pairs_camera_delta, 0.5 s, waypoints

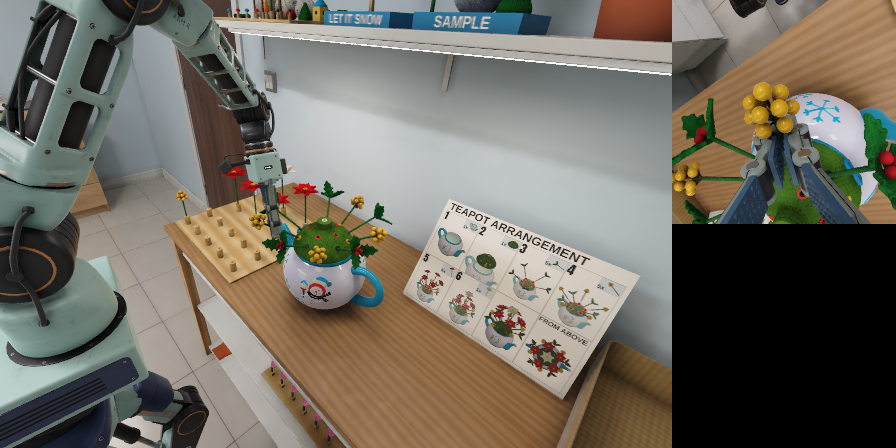R -145 14 770, 15 95 26, -44 -18 88, 2. Base. Camera 666, 4 -84 -53

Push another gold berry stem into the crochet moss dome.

position x=+14 y=+6 z=+9 rotation rx=+0.1 ry=+0.0 rz=+0.0 grip=-2 | base forward=+0 left=+0 turn_left=+0.0
